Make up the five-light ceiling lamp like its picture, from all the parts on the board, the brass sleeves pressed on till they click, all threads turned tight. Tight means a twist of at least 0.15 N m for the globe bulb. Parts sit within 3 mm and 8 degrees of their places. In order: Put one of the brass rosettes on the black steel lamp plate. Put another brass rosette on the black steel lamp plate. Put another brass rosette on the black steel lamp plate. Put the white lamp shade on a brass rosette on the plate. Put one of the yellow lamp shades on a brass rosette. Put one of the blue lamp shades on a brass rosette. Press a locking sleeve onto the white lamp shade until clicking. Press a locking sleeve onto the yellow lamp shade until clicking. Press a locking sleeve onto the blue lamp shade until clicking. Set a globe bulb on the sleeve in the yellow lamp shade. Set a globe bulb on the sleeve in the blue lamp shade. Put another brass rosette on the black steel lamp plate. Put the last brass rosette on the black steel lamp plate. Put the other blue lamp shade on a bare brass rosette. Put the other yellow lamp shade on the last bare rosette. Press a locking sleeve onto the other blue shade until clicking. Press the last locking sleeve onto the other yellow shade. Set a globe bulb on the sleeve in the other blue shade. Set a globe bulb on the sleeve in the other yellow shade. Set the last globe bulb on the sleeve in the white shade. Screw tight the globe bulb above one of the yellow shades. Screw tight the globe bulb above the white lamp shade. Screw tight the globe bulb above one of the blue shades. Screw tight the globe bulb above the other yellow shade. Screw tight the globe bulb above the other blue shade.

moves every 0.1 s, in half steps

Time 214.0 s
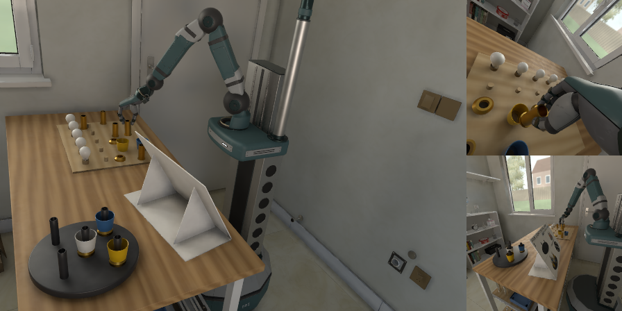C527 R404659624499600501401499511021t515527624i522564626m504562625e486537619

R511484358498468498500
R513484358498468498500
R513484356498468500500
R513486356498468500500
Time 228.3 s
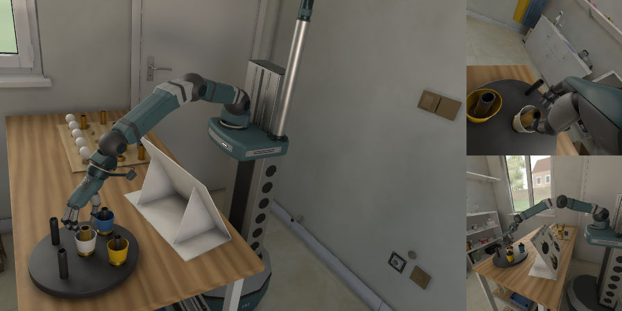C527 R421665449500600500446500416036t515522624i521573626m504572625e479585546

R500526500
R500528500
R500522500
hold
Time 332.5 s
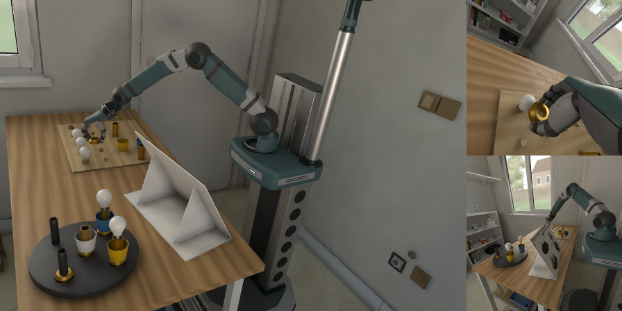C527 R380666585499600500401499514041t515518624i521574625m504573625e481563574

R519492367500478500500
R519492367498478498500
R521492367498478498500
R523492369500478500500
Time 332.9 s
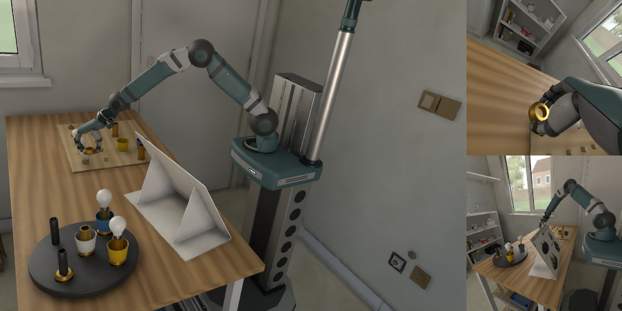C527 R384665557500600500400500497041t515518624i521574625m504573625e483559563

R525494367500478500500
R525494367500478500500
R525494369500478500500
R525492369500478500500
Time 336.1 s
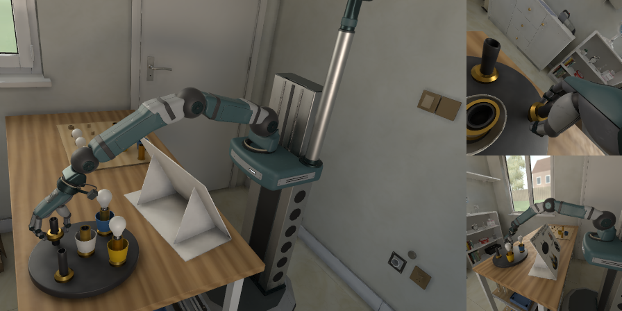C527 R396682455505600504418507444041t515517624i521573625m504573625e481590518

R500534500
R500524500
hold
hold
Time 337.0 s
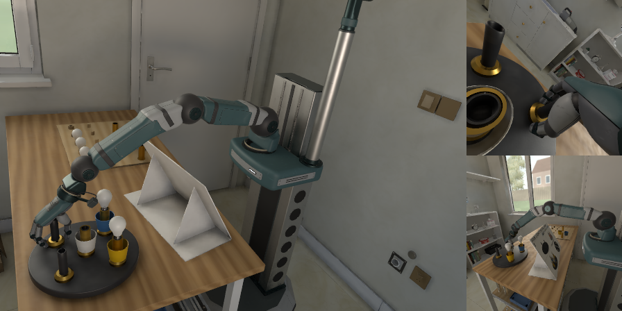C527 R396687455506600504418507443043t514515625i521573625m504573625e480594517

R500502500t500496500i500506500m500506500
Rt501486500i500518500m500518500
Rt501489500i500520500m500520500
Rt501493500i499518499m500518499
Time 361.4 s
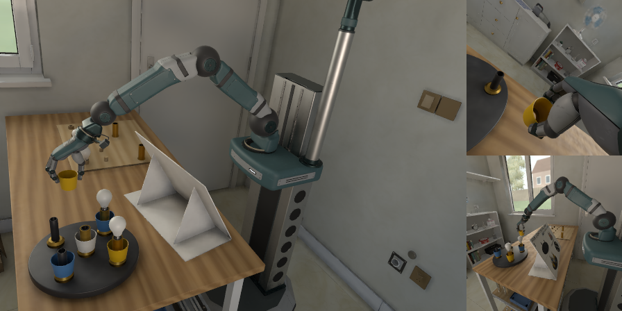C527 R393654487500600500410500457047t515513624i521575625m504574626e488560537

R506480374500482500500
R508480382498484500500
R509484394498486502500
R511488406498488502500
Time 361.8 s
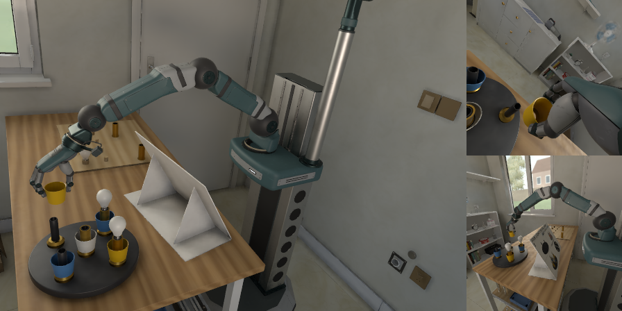C527 R395650463500600500415500447047t515513624i521575625m504574626e488567527

R509496434500490500500
R506502460500494500500
R503504480
hold
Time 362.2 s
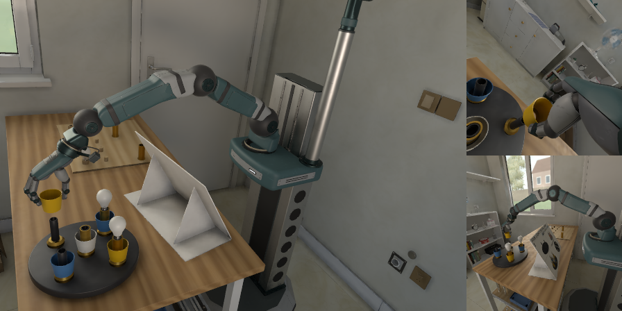C527 R396650455500600500417500444047t515513624i521575625m504574626e487572523

hold
hold
R502512500
R502526500
R502536498
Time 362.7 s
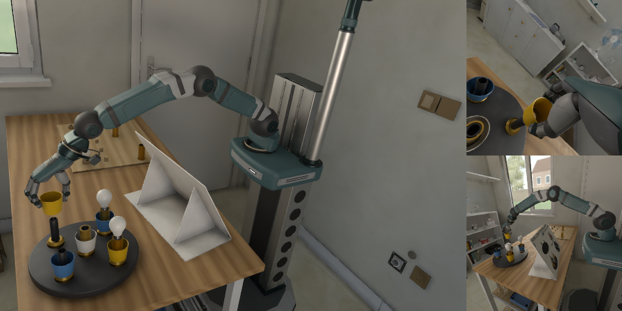C527 R396653455500600500417500444047t515513624i521575625m504574626e487573522

R502540498
R502536500
R500534500
R500546500
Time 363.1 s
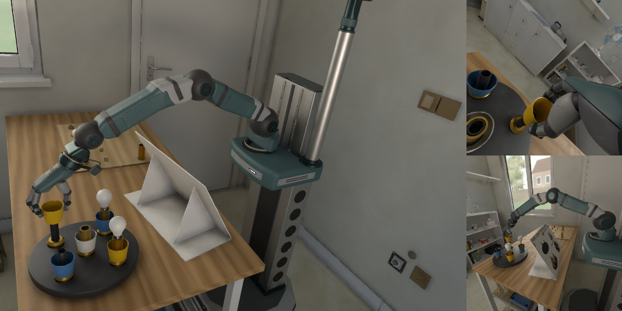C527 R396661455500600500417500444047t515513624i521575625m504574626e486576521

R500560500
R500564500
R500558500
R500544500
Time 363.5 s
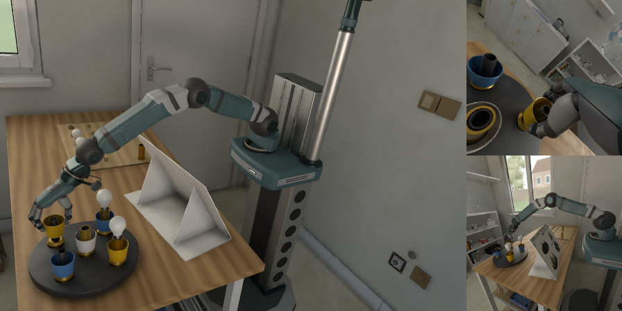C527 R396674455500600500417500444047t515513624i521575625m504574626e483582520

R500528498
R500514500
hold
hold
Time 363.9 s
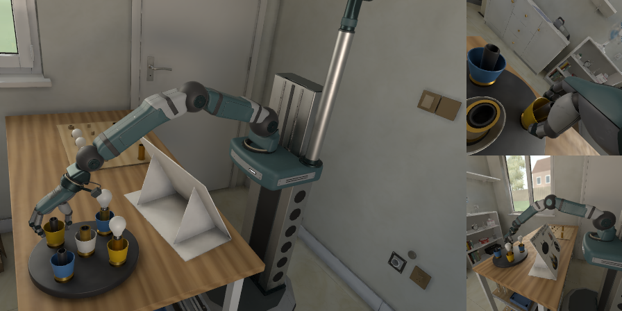C527 R396678455500600500417500444047t515513624i521575625m504574626e483585519

hold
Rt500509499i500495499m500497499
Rt501500500i500499500m500499500
Rt500498500i500502500m500502500
Rt500496500i500504500m500504500
Rt500491500i500512500m500514500
hold
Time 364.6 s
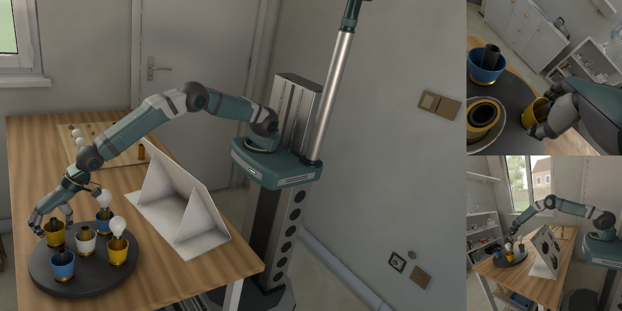C527 R396678455500600500417500444057t515508625i521581626m504580626e483585519

Rt500497500i500507500m500508500
Rt500501500i500501500
Rm500499500
hold
R500492500t500501500
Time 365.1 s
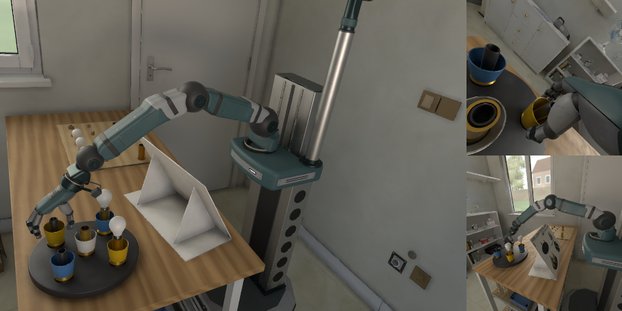C527 R396678455500600500417500444067t515506625i521587626m504587626e483585519

R500480500
R502460500
R500438500
R501430516
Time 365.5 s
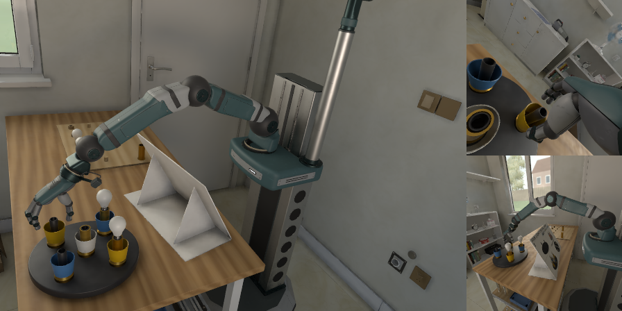C527 R396668455500600500417499444066t515506625i521587626m504587626e484580520

R506438544500504500500
R510452573500508500500
R515466595500512500500
R516476613500514498500
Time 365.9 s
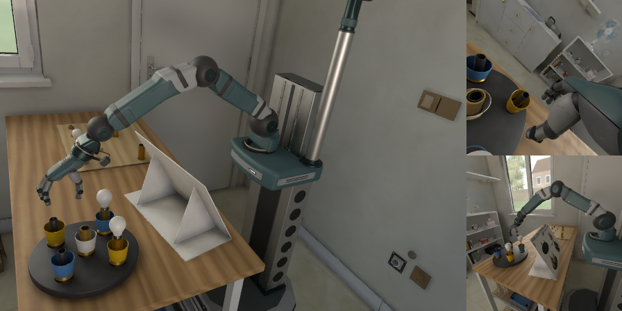C527 R399658472499600499414499449066t515506625i521587626m504587626e488566528

R518480623500516498500
R519484629500518498500
R521486633502518498500
R519488637502520498500
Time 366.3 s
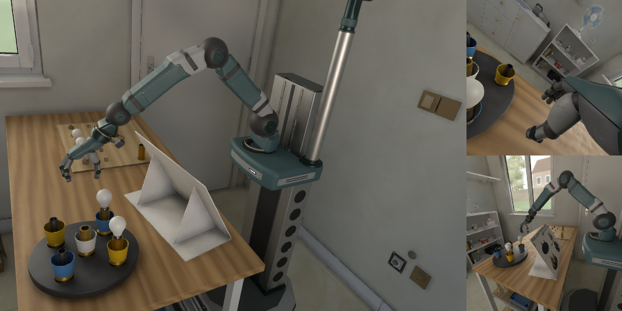C527 R403655499499600500408499461066t515506625i521587626m504587626e494553540

R519490637500522500500
R521492637500522500500
R521494637502522498500
R521496637502524498500
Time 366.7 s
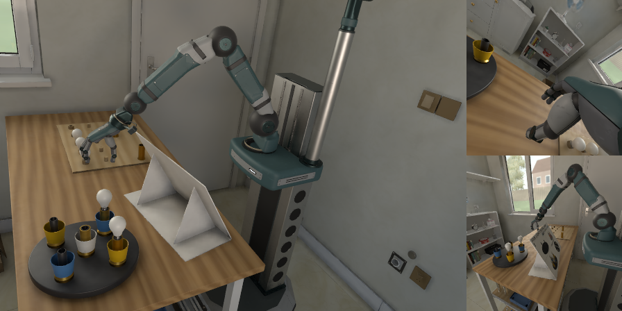C527 R408653527499600499403499477066t515506625i521587626m504587626e500545552

R521498639500526498500
R523500639500526498500
R523504639502526498500
R523506639502526500500
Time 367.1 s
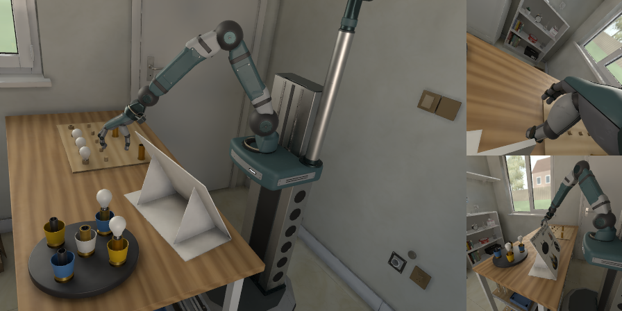C527 R413653555500600499400500497066t515506625i521587626m504587626e505541562

R525510641502528500500
R527514642500530500500
R527518638500528498500
R525522633502528498500
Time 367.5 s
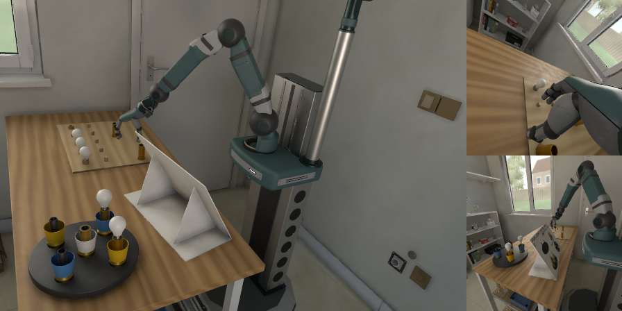C527 R418656583500600499402500517066t515506625i521587626m504587626e507540571

R526528625502526500500
R526534615502524500500
R525538603502522500500
R518536579502516500500
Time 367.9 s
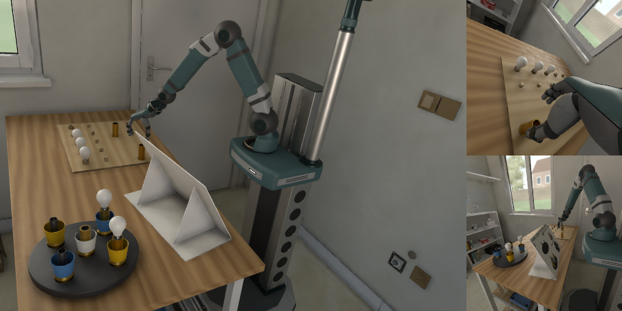C527 R423664605500600499406500534066t515506625i521587626m504587626e504542579

R511530551502510500500
R507522528
hold
hold
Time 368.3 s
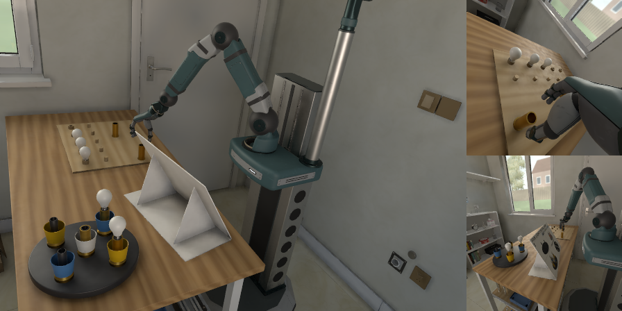C527 R424667609500600500407500536066t515506625i521587626m504587626e502545583

R502500502
hold
hold
R500512500t500505500i500495500m500494500
R500524500498502498500t500511500i500489500m500488500
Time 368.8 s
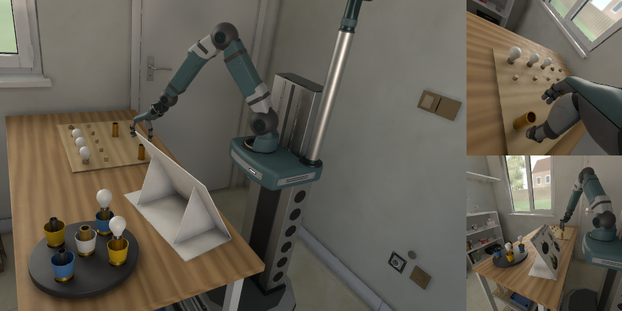C527 R424667610499600500407499536066t515506625i521587626m504587626e501545583

R500540502t500511500i500489500
R500548502500500500500t500503500i500499500m500499500
R500542500t500508499i500496499m500497499
R500528500t500500499
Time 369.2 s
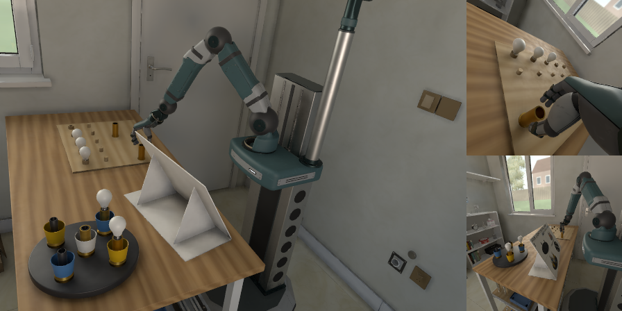C527 R424677610500600500407501537047t515516624i521578626m504578626e496550585

R500514500t500505499i500493499m500495499
R500504500t500499500i500501500m501500500
Rt500505500i500498500m500499500
Rt500499501i500502501m500501501
Rt500503500i500496500m500496500
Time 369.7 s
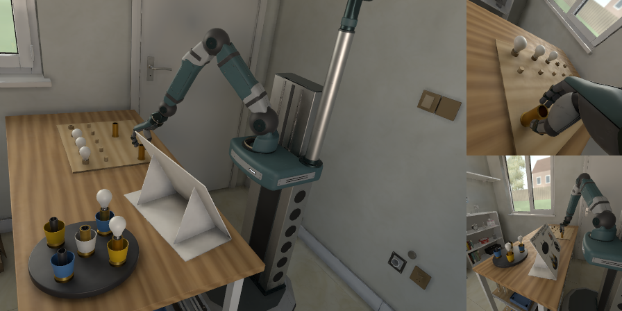C527 R424679610500600500407500537040t515520624i521574625m504575625e495551586

Rt500504500i500496500m500495500
Ri500495500m500495500
Rt500504500i500496500m500495500
Rt499503500i500496500m500495500
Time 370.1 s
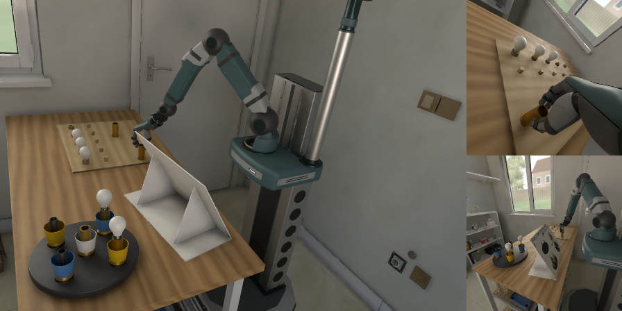C527 R424679610500600500407500537029t516524624i521568625m504568625e495551586

Rt499503500i500495500m500495500
Rt500503500i500496500m500495500
Rt500499500i500495500m500495500
Rt500502500i500499500m500499500
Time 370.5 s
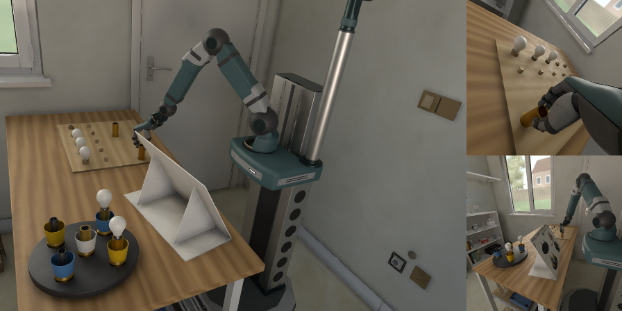C527 R424679610500600500407500537025t515524624i521564626m504563626e495551586

Rt501508498i500497499m500499499
Rt501514497i500495498m500498498
Rt501514497i499493498m500497498
R500498500t500511497m500495498
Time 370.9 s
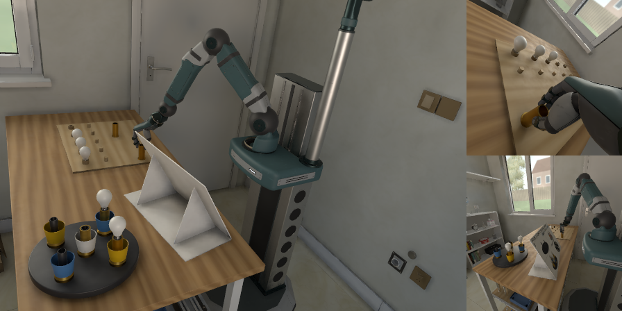C527 R424679610500600500407500537022t515527624i521565625m504565625e495551586

R500486500t500508499i499494499m500496499
R498472494
R491456472500494500500t501508498
R483444447500488500500t501509498i500495498
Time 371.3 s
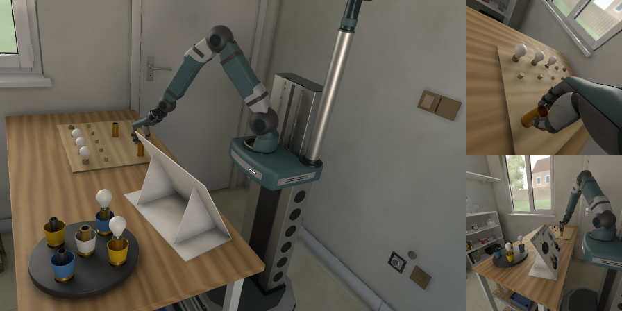C527 R423672606500600500406500534023t515527624i521564626m504564625e498548584

R478444421500482500500
R475448403500478500500
R474454387500476500500
R474456377500474500500t501511497i500494498
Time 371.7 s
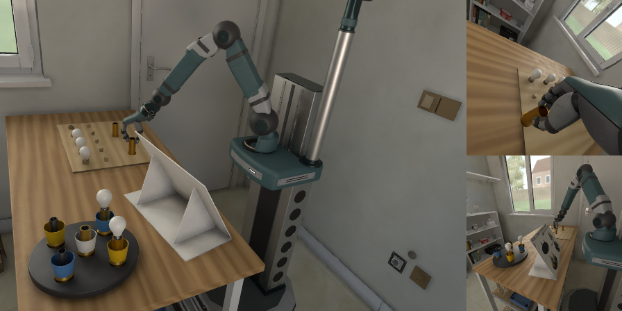C527 R418661585500600500402500518022t515527624i521564625m504564625e503542574

R477462369500472500500t501512496i500493498m501496498
R479466365498472500500t501513496m501495498
R481468363498472500500t501512497i499492498
R483470361498472500500
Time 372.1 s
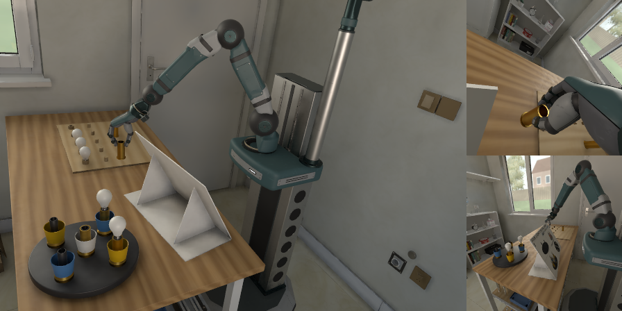C527 R414654558500600500400500497022t515527624i521564625m505564625e506540565

R487474359498472500500
R489476359498472500500
R489480359498474500500
R491482359498474500500
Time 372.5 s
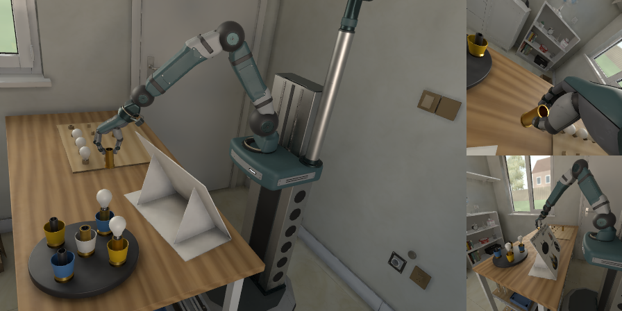C527 R412649530500600500402500478022t515527624i521564625m505564625e506540556

R493484357500474500500
R495484358500474500500
R497484360498476500500
R499486360498478502500
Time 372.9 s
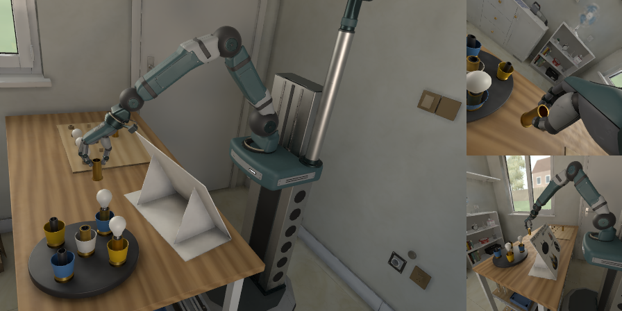C527 R411645501501600500408501460022t515527624i521564625m505564625e504544546

R501488358498478502500
R503490358498478500500
R503490358500478500500
R505492362498480500500
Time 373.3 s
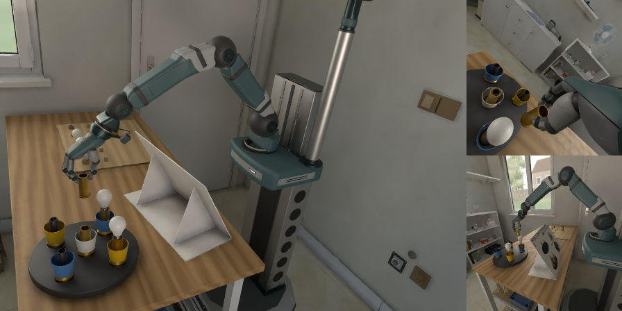C527 R411643472501600501416501446022t515527624i521564625m505564625e500550535

R507494362498482502500
R507494364498482502500
R509496370500482500500
R508498378498484500500
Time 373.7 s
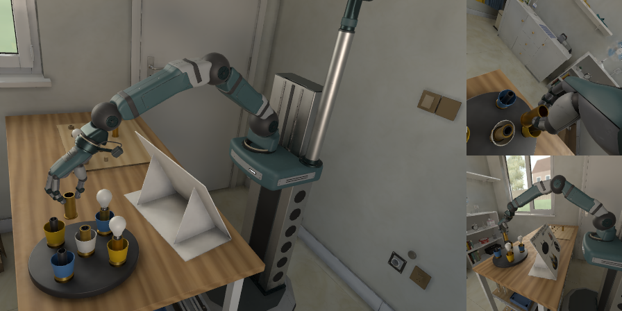C527 R413642444501600501424501435022t515527624i521564625m505564625e497561522

R510502390498488502500
R511504404498488502500
R508508430
R504512458498496500500t501511498i500494499m500496499
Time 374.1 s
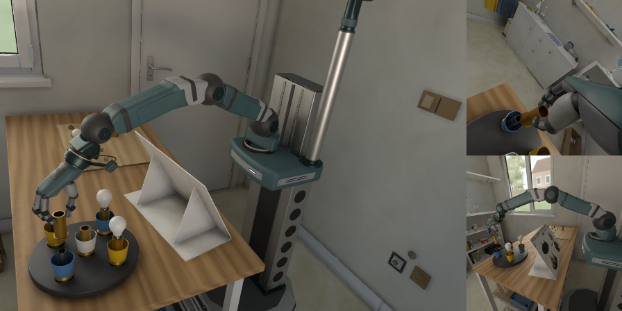C527 R415643427500600500429500430022t515527624i521564625m505564625e495574512

R503508482t501509498i500495499
R502502494
hold
hold
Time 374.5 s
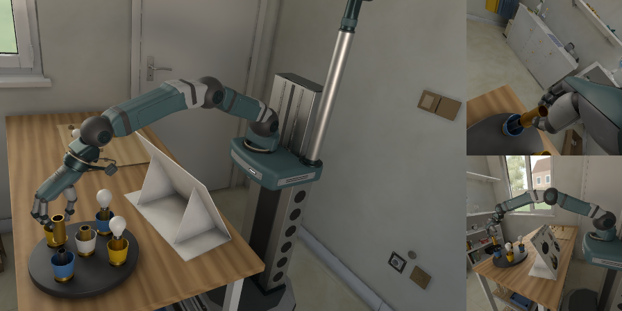C527 R415643425500600500429500430022t515527624i521564625m504564625e494577510

R500512500500498502500
R502524498
R502536498
R502542498
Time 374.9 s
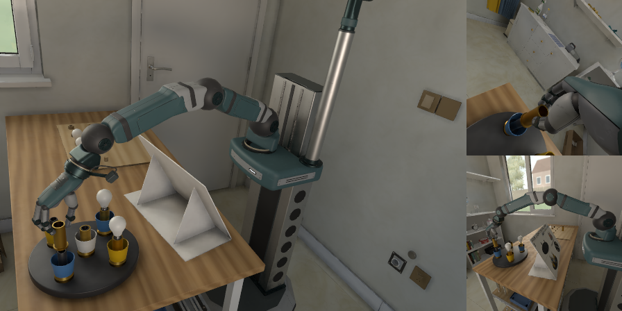C527 R415649425500600500430500429022t515527624i521564625m504564625e494578510

R500538500
R500532500
R500540500
R500554502
